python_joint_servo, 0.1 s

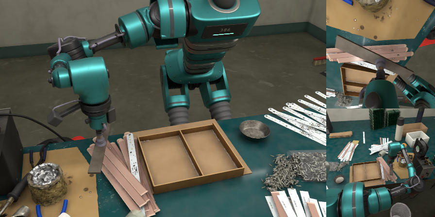R joints 73 73 -24 90 -104 106 -115, 423 -414 76, 0 0 -100, -85 -53 0, 0. Torso joints 295. Camera 1026 -397 566, -81 18 -56, 22 98 0
arm.servo_j([1.278, 1.279, -0.426, 1.566, -1.808, 1.853, -2.008])
arm.gripper.move(0.000)
torso.move(0.295)

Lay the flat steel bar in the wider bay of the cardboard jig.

arm.servo_j([1.406, 1.209, -0.565, 1.656, -1.802, 1.875, -1.767])
